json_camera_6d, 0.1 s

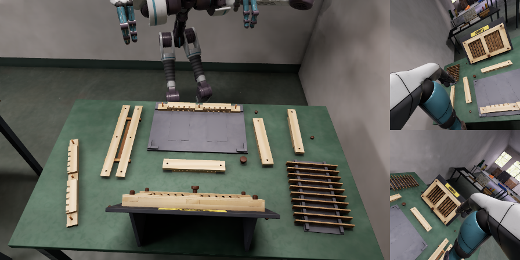R -228 -352 927, 0 65 76, 30 73 -62, 119, tips 21 -13 152, 30 130 154, 6 130 155. L 203 -488 1158, 0 65 76, -30 -73 62, 119, tips 21 14 152, 34 -130 154, 9 -130 154. Base. Camera 1055, 0 -65 -76
{"right": {"position": [-0.228, -0.352, 0.927], "rotation": [0.955, -0.226, 0.192, 0.297, 0.729, -0.617], "gripper": 0.119, "thumb": [0.021, -0.013, 0.152], "index": [0.030, 0.130, 0.154], "middle": [0.006, 0.130, 0.155]}, "left": {"position": [0.203, -0.488, 1.158], "rotation": [-0.955, 0.227, -0.192, -0.297, -0.728, 0.617], "gripper": 0.119, "thumb": [0.021, 0.014, 0.152], "index": [0.034, -0.130, 0.154], "middle": [0.009, -0.130, 0.154]}, "base": [0.000, 0.000, 0.000]}

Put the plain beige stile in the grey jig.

{"right": {"position": [-0.229, -0.350, 0.927], "rotation": [0.955, -0.228, 0.190, 0.297, 0.730, -0.615], "gripper": 0.119, "thumb": [0.021, -0.013, 0.152], "index": [0.030, 0.130, 0.154], "middle": [0.006, 0.130, 0.155]}, "left": {"position": [0.202, -0.486, 1.157], "rotation": [-0.955, 0.230, -0.190, -0.298, -0.730, 0.616], "gripper": 0.119, "thumb": [0.021, 0.014, 0.152], "index": [0.034, -0.130, 0.154], "middle": [0.008, -0.130, 0.154]}, "base": [0.023, -0.025, -0.039]}
